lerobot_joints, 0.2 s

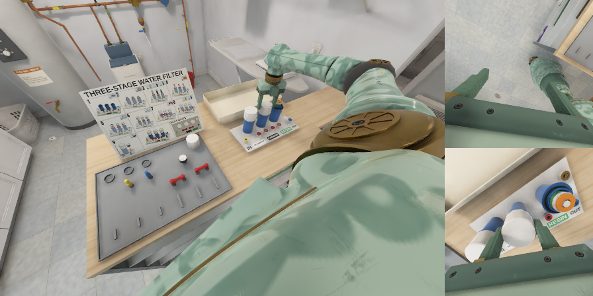R joints 49 81 -52 76 116 -99 57, 387 -611 137, -1 0 -100, -56 -83 0, 58. L joints -17 87 46 115 160 -149 87, 318 465 334, 0 0 -100, 0 -100 0, 110. Torso joints 406. Base. Head -43 52. Camera 99 -53 575, 44 -42 -79, -69 -73 0
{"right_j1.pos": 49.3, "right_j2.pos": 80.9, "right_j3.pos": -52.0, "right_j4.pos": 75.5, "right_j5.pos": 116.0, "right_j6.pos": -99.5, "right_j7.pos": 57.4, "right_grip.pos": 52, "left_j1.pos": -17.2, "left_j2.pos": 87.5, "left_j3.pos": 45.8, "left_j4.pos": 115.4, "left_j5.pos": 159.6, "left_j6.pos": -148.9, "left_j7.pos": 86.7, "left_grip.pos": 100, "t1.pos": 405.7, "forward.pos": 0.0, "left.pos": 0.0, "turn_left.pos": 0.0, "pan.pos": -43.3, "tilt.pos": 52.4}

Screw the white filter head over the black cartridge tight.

{"right_j1.pos": 49.6, "right_j2.pos": 80.9, "right_j3.pos": -52.1, "right_j4.pos": 75.6, "right_j5.pos": 116.6, "right_j6.pos": -100.1, "right_j7.pos": 58.8, "right_grip.pos": 44, "left_j1.pos": -17.2, "left_j2.pos": 87.2, "left_j3.pos": 45.9, "left_j4.pos": 115.3, "left_j5.pos": 159.8, "left_j6.pos": -149.2, "left_j7.pos": 86.7, "left_grip.pos": 100, "t1.pos": 405.8, "forward.pos": 0.0, "left.pos": 0.1, "turn_left.pos": 0.0, "pan.pos": -43.3, "tilt.pos": 52.4}
